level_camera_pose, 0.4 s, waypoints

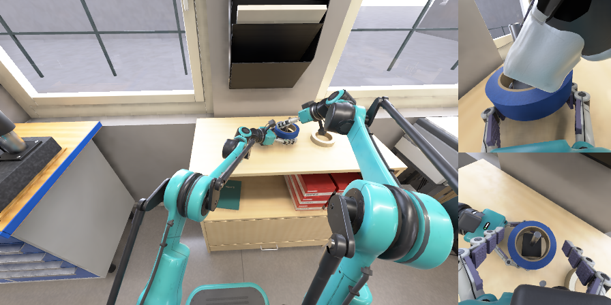R 272 451 675, -33 71 63, 88 0 47, 116. L 291 529 683, 91 23 34, 35 0 -94, 82. Camera 966, 0 69 73, 100 0 0
R568613419467571563588500547116 L573632421591523534535500406082

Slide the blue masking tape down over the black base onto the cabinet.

R569613418469571564590500544116 L573632421591524534535500406082
